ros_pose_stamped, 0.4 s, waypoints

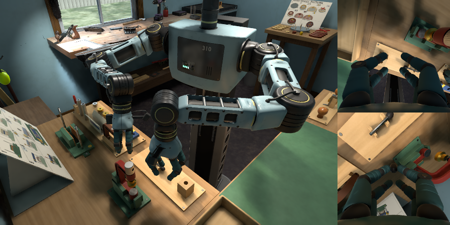R 494 -67 123, 24 15 -96, 73 62 28, 12, tips 18 -14 131, 19 15 131, -19 11 130, -19 -10 130. L 506 116 145, 1 0 -100, 18 -98 0, 27, tips 19 22 131, 19 -21 131, -19 -20 131, -19 21 131. Base. Camera 858 373 657, -67 -47 -57, -57 82 0
right_pose: {position: {x: 0.4938, y: -0.0674, z: 0.1232}, orientation: {x: 0.420, y: 0.896, z: 0.122, w: 0.076}}
right_gripper: {position: 0.0123}
right_thumb: {thumb_x: 0.0185, thumb_y: -0.0139, thumb_z: 0.1308}
right_index: {index_x: 0.0186, index_y: 0.0146, index_z: 0.1313}
right_middle: {middle_x: -0.0186, middle_y: 0.0115, middle_z: 0.1299}
right_ring: {ring_x: -0.0186, ring_y: -0.0100, ring_z: 0.1302}
left_pose: {position: {x: 0.5060, y: 0.1161, z: 0.1453}, orientation: {x: -0.996, y: -0.092, z: -0.006, w: 0.000}}
left_gripper: {position: 0.0269}
left_thumb: {thumb_x: 0.0187, thumb_y: 0.0222, thumb_z: 0.1306}
left_index: {index_x: 0.0186, index_y: -0.0209, index_z: 0.1307}
left_middle: {middle_x: -0.0186, middle_y: -0.0204, middle_z: 0.1307}
left_ring: {ring_x: -0.0186, ring_y: 0.0213, ring_z: 0.1310}
base: {forward: 0.0000, left: 0.0000, turn_left: 0.000}

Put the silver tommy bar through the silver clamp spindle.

right_pose: {position: {x: 0.5535, y: -0.0787, z: 0.1616}, orientation: {x: 0.551, y: 0.754, z: 0.295, w: -0.201}}
right_gripper: {position: 0.0000}
right_thumb: {thumb_x: 0.0185, thumb_y: -0.0122, thumb_z: 0.1304}
right_index: {index_x: 0.0186, index_y: 0.0113, index_z: 0.1300}
right_middle: {middle_x: -0.0186, middle_y: 0.0121, middle_z: 0.1300}
right_ring: {ring_x: -0.0186, ring_y: -0.0117, ring_z: 0.1302}
left_pose: {position: {x: 0.4287, y: 0.0627, z: 0.1184}, orientation: {x: -0.896, y: -0.444, z: 0.000, w: 0.003}}
left_gripper: {position: 0.0302}
left_thumb: {thumb_x: 0.0187, thumb_y: 0.0233, thumb_z: 0.1308}
left_index: {index_x: 0.0186, index_y: -0.0234, index_z: 0.1312}
left_middle: {middle_x: -0.0186, middle_y: -0.0227, middle_z: 0.1311}
left_ring: {ring_x: -0.0186, ring_y: 0.0235, ring_z: 0.1315}
base: {forward: -0.0001, left: 0.0000, turn_left: 0.000}
